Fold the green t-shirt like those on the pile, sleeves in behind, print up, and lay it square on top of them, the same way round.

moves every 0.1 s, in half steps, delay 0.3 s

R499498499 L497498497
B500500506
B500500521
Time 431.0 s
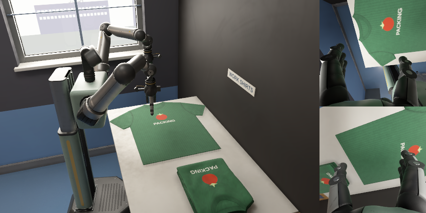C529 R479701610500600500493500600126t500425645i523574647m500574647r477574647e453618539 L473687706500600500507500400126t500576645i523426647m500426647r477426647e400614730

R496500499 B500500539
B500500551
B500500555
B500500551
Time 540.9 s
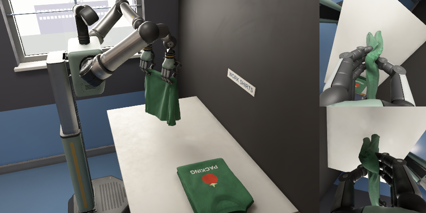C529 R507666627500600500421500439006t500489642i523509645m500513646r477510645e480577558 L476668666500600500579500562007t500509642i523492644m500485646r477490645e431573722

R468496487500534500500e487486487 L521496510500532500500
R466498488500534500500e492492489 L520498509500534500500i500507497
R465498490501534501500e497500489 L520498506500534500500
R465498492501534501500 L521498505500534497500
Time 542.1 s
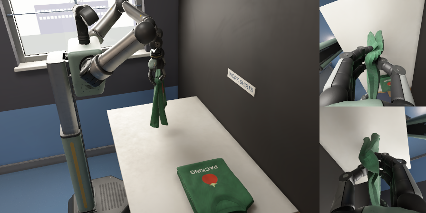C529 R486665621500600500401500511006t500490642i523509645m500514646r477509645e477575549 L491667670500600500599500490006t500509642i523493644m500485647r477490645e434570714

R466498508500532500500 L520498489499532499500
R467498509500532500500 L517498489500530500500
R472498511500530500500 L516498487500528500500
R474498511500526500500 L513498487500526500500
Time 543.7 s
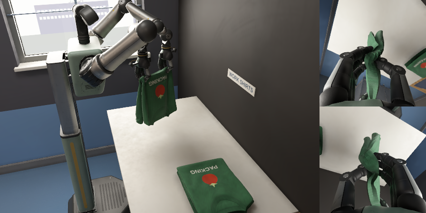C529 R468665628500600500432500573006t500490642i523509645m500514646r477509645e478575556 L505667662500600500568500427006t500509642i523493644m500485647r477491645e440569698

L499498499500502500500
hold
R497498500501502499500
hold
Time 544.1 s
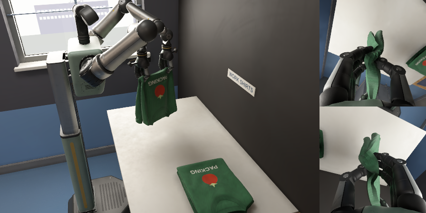C529 R467665629499600500435500576006t500490642i523509645m500514646r477509645e479575557 L505667661500600500566500425006t500509642i523493644m500485647r477491645e440569698

hold
hold
hold
R496500501 L496498501
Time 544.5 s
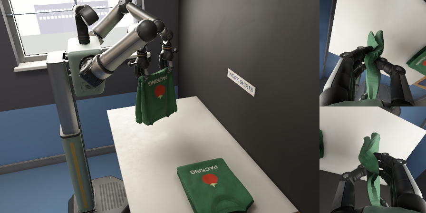C529 R467665629500600501435500576006t500490642i523509645m500514646r477509645e479575557 L505667661500600500565500424006t500509642i523493644m500485647r477491645e440569698

hold
hold
hold
hold
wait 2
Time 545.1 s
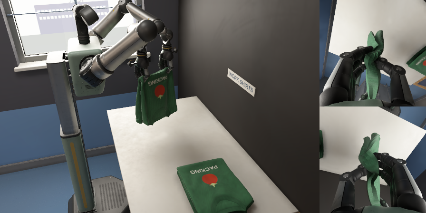C529 R467665629500600500435500576006t500490642i523509645m500514646r477509645e479575557 L505667661500600500565500424006t500509642i523493644m500485647r477491645e440569698

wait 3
B500499499
B502493495
L496498499 B505484489
R500498494500500500500 B509474483
B511464477
B513456471
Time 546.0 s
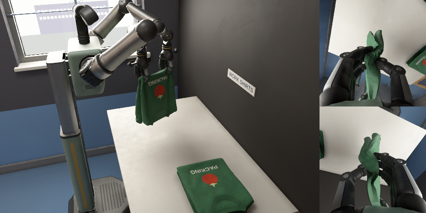C529 R468665626500600500436500577006t500490642i523509645m500514646r477509645e479575553 L507667658500600500564500423006t500509642i523493644m500485647r477491645e443569694

B515449466
B517444462
B517440459
B518436457
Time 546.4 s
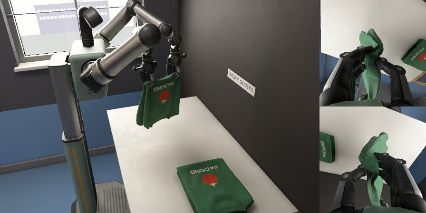C529 R480665601500600500443500582006t500490642i523509645m500514646r477509645e483575528 L520667629500600500557500418006t500509642i523493644m500485647r477491645e459570672

B518435457
B519434456
B518435456
R496498499 B517439458
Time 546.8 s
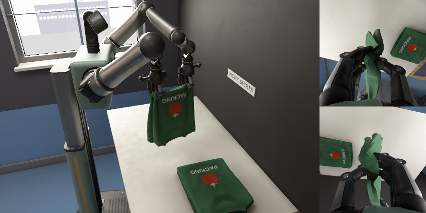C529 R491665564500600500454500589006t500490642i523508645m500514646r477509645e486575491 L535667587500600500547500412006t500509642i523493644m500485647r477491645e479569637

B516443462
B515449466
B514455470
B511464475
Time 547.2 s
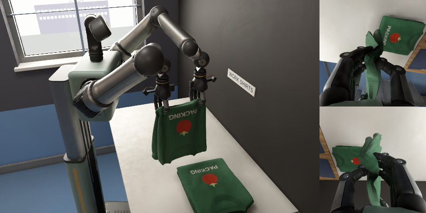C529 R497665525500600501465499594006t500490642i523508645m500514646r477509645e483575455 L544667542500600501535501406006t500509642i523493644m500485647r477491645e495569600

B509472480
B506482488
B503491494
hold
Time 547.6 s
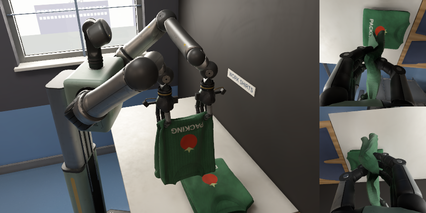C529 R498665501500600501473499596006t500490642i523508645m500514646r477509645e479575432 L546667514500600501528501404006t500509642i523493644m500485647r477491645e502569576

hold
hold
hold
hold
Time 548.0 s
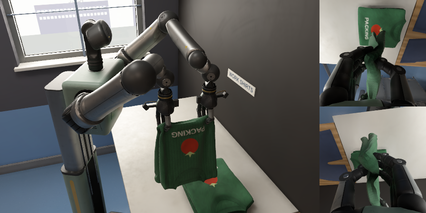C529 R498665499500600500474500597006t500490642i523508645m500514646r477509645e478575430 L546667512500600500527500404006t500509642i523493644m500484647r477491645e503569573

hold
hold
hold
hold
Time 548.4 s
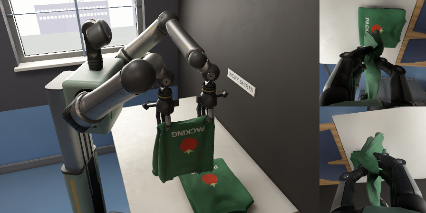C529 R499665498500600500474500597006t500490642i523508645m500514646r477509645e478575429 L547667511500600500527500404006t500509642i523493644m500484647r477491645e503569573

hold
hold
hold
hold
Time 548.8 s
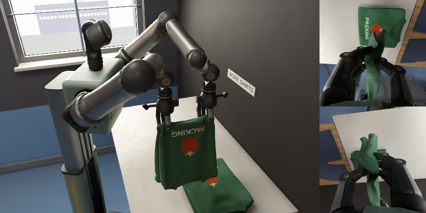C529 R498665499500600500474500597006t500490642i523508645m500514646r477509645e478575429 L546667512500600500527500404006t500509642i523493644m500484647r477491645e503569573

hold
hold
hold
hold
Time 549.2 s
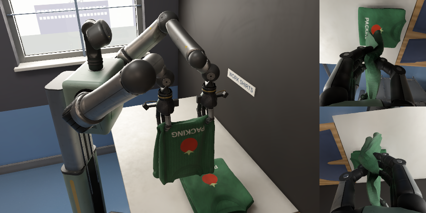C529 R499665499500600500474500597006t500490642i523508645m500514646r477509645e478575429 L547667512500600500527500404006t500509642i523493644m500484647r477491645e503569573

hold
hold
hold
hold
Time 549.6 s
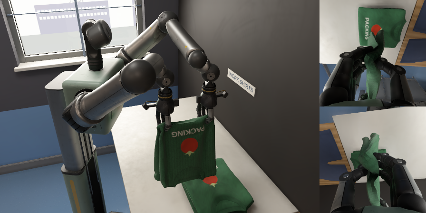C529 R498665499500600500474500597006t500490642i523508645m500514646r477509645e478575429 L546667512500600500527500404006t500509642i523493644m500484647r477491645e503569573

hold
hold
hold
hold
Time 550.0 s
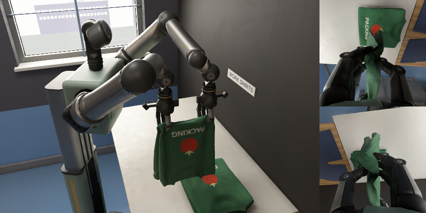C529 R498665499500600500474500597006t500490642i523508645m500514646r477509645e478575429 L546667512500600500527500404006t500509642i523493644m500484647r477491645e503569573

hold
hold
hold
hold
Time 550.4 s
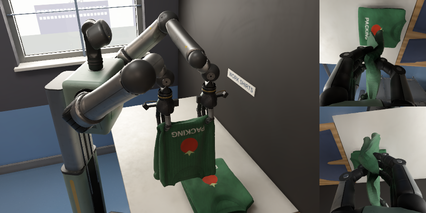C529 R498665499500600500474500597006t500490642i523508645m500514646r477509645e478575429 L546667512500600500527500404006t500509642i523493644m500484647r477491645e503569573

hold
hold
hold
hold
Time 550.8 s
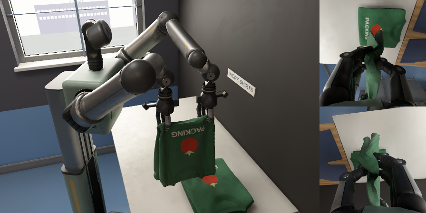C529 R498665499500600500474500597006t500490642i523508645m500514646r477509645e478575429 L546667512500600500527500404006t500509642i523493644m500484647r477491645e503569573

hold
hold
hold
hold
